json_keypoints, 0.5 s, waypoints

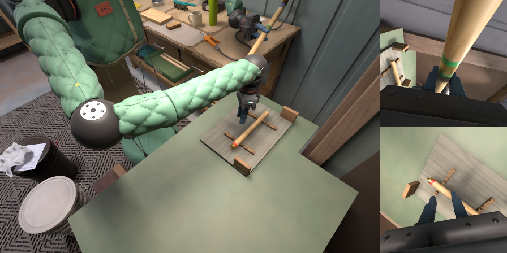R 790 -68 148, 3 -26 -96, -53 82 -24, 34. L 734 311 292, 87 -50 1, 0 1 100, 25. Camera 909 -563 752, -37 48 -80, 85 51 -9
{"right": {"points": [786.5, -37.0, 264.2, 803.9, -90.5, 154.8, 775.4, -46.5, 142.1]}, "left": {"points": [630.4, 370.9, 290.6, 734.2, 311.1, 314.3, 734.4, 310.5, 269.2]}}

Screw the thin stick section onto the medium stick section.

{"right": {"points": [797.4, -6.7, 209.1, 826.3, -83.6, 117.5, 776.0, -68.9, 105.2]}, "left": {"points": [629.8, 370.0, 292.6, 734.0, 310.5, 302.6, 734.0, 310.4, 282.4]}}
